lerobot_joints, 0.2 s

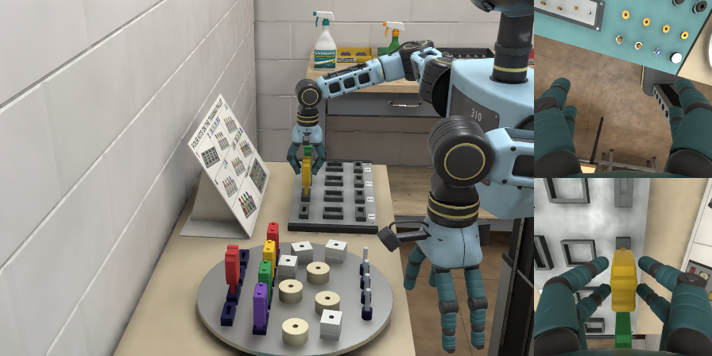R joints 99 107 -115 101 84 -74 10, 310 -558 103, 1 0 -100, 97 -26 1, 31, tips 19 -23 131, 19 25 131, -19 24 131, -19 -23 131. L joints 25 109 -13 111 -69 96 -75, 358 442 338, 0 0 -100, 0 -100 0, 112, tips 19 66 131, 19 -66 131, -19 -66 131, -19 66 131. Torso joints 799. Base. Camera 688 1088 843, -14 -90 -42, -99 16 -2
{"right_j1.pos": 98.5, "right_j2.pos": 106.6, "right_j3.pos": -114.7, "right_j4.pos": 100.8, "right_j5.pos": 84.4, "right_j6.pos": -73.7, "right_j7.pos": 10.2, "right_grip.pos": 28, "right_thumb_x.pos": 18.6, "right_thumb_y.pos": -22.9, "right_thumb_z.pos": 130.9, "right_index_x.pos": 18.6, "right_index_y.pos": 24.5, "right_index_z.pos": 130.8, "right_middle_x.pos": -18.6, "right_middle_y.pos": 24.0, "right_middle_z.pos": 131.1, "right_ring_x.pos": -18.6, "right_ring_y.pos": -22.7, "right_ring_z.pos": 130.9, "left_j1.pos": 24.7, "left_j2.pos": 109.3, "left_j3.pos": -12.6, "left_j4.pos": 110.5, "left_j5.pos": -68.8, "left_j6.pos": 95.9, "left_j7.pos": -74.6, "left_grip.pos": 100, "left_thumb_x.pos": 18.6, "left_thumb_y.pos": 66.1, "left_thumb_z.pos": 131.0, "left_index_x.pos": 18.6, "left_index_y.pos": -66.1, "left_index_z.pos": 131.0, "left_middle_x.pos": -18.6, "left_middle_y.pos": -66.1, "left_middle_z.pos": 131.0, "left_ring_x.pos": -18.6, "left_ring_y.pos": 66.1, "left_ring_z.pos": 131.0, "t1.pos": 798.7, "forward.pos": 0.0, "left.pos": 0.0, "turn_left.pos": 0.0}

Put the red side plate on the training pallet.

{"right_j1.pos": 99.2, "right_j2.pos": 107.7, "right_j3.pos": -111.1, "right_j4.pos": 102.0, "right_j5.pos": 84.7, "right_j6.pos": -78.0, "right_j7.pos": 10.1, "right_grip.pos": 42, "right_thumb_x.pos": 18.6, "right_thumb_y.pos": -31.4, "right_thumb_z.pos": 130.8, "right_index_x.pos": 18.6, "right_index_y.pos": 31.4, "right_index_z.pos": 130.6, "right_middle_x.pos": -18.6, "right_middle_y.pos": 31.0, "right_middle_z.pos": 131.1, "right_ring_x.pos": -18.6, "right_ring_y.pos": -30.7, "right_ring_z.pos": 131.0, "left_j1.pos": 24.8, "left_j2.pos": 109.3, "left_j3.pos": -12.7, "left_j4.pos": 110.5, "left_j5.pos": -68.8, "left_j6.pos": 95.9, "left_j7.pos": -74.7, "left_grip.pos": 100, "left_thumb_x.pos": 18.6, "left_thumb_y.pos": 66.1, "left_thumb_z.pos": 131.0, "left_index_x.pos": 18.6, "left_index_y.pos": -66.1, "left_index_z.pos": 131.0, "left_middle_x.pos": -18.6, "left_middle_y.pos": -66.1, "left_middle_z.pos": 131.0, "left_ring_x.pos": -18.6, "left_ring_y.pos": 66.1, "left_ring_z.pos": 131.0, "t1.pos": 798.8, "forward.pos": 0.0, "left.pos": 0.0, "turn_left.pos": 0.0}
